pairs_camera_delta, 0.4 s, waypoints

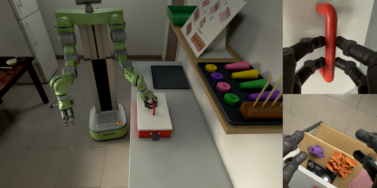R -467 173 1099, 13 94 33, -35 -27 90, 76, tips 18 -46 147, 18 46 146, -18 46 146, -18 -46 146. L 87 85 1259, 43 68 60, 90 -35 -26, 10, tips 19 13 146, 18 -13 145, -18 -13 145, -18 14 145. Base. Camera 1796, 1 -77 -64

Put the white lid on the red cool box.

R: position x=+1 y=+0 z=+0 rotation rx=-0.1 ry=-0.4 rz=-0.2 grip=+1 thumb thumb_x=+0 thumb_y=+0 thumb_z=-1 index index_x=+0 index_y=+1 index_z=+0 middle middle_x=+0 middle_y=+1 middle_z=+0 ring ring_x=+0 ring_y=-1 ring_z=+0 | L: position x=-5 y=-8 z=-6 rotation rx=+0.2 ry=-0.3 rz=+0.6 grip=-1 thumb thumb_x=+0 thumb_y=+1 thumb_z=+0 index index_x=+0 index_y=-1 index_z=+0 middle middle_x=+0 middle_y=-1 middle_z=+0 ring ring_x=+0 ring_y=+1 ring_z=+0 | base forward=+0 left=+0 turn_left=+0.0
